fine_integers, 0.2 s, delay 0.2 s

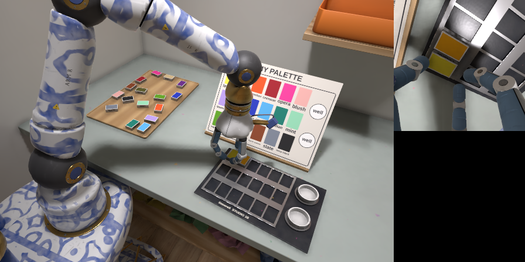R 304 -322 41, -2 -1 -100, -98 18 2, 39, tips 0 -53 147, 13 8 147, -13 7 146. Base. Camera -199 -407 540, 72 26 -64, 37 -93 4
30437,-32153,4074,19990,-24010,-82,3923,0,-5261,14692,1311,762,14666,-1313,738,14648,0,0,0

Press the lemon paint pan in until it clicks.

28317,-31652,3871,19659,-23612,-1012,3877,0,-5244,14693,1258,745,14693,-1328,737,14645,-2,-2,0
